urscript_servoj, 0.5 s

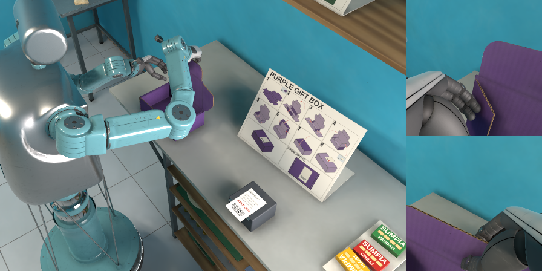R joints 84 14 -71 86 51 -71 70, 581 44 1041, -3 35 -94, 100 9 0, 0, tips 16 41 124, 22 52 125, 4 54 125. L joints 24 14 -37 126 -22 -90 107, 517 119 976, 63 -43 -64, -57 -82 0, 36, tips 15 -20 124, 21 -73 124, 5 -70 125. Torso joints 313. Base. Camera -55 -1107 2091, 35 57 -74, 85 -53 -1
servoj([1.4683, 0.2482, -1.2348, 1.5003, 0.8848, -1.2476, 1.2266]) # right
rq_move(255) # right
set_thumb([0.016, 0.041, 0.124]) # right
set_index([0.022, 0.052, 0.125]) # right
set_middle([0.004, 0.054, 0.125]) # right
servoj([0.4201, 0.2458, -0.6424, 2.2045, -0.3764, -1.5752, 1.8617]) # left
rq_move(159) # left
set_thumb([0.015, -0.020, 0.124]) # left
set_index([0.021, -0.073, 0.124]) # left
set_middle([0.005, -0.070, 0.125]) # left
set_torso([0.313])
set_base([0.000, 0.000, 0.0000])

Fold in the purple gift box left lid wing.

servoj([1.4600, 0.2448, -1.2422, 1.4949, 0.8811, -1.2449, 1.2282]) # right
set_thumb([0.020, 0.073, 0.106]) # right
set_index([0.019, 0.034, 0.115]) # right
set_middle([0.005, 0.043, 0.119]) # right
servoj([0.4739, 0.2483, -0.6234, 2.1209, -0.2740, -1.4788, 1.8182]) # left
rq_move(173) # left
set_thumb([0.015, -0.024, 0.124]) # left
set_index([0.022, -0.071, 0.125]) # left
set_base([0.000, 0.000, 0.0001])
